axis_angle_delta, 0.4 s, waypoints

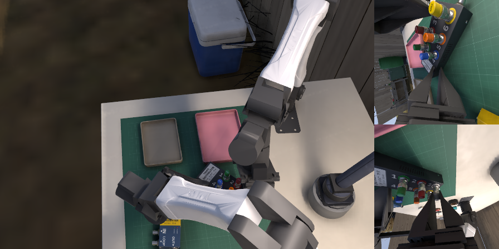R 201 -14 878, -2 51 -86, -100 -1 1, 13. L 305 -34 854, -39 -67 -63, 31 55 -77, 15. Camera 364 369 1719, -2 -56 -83, -100 4 0

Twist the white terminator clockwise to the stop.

right position: -0.1 0.0 0.0; rotation: -0.02 0.00 -1.00 29.6; gripper: 1.1
left position: 0.0 0.0 0.0; gripper: 1.5
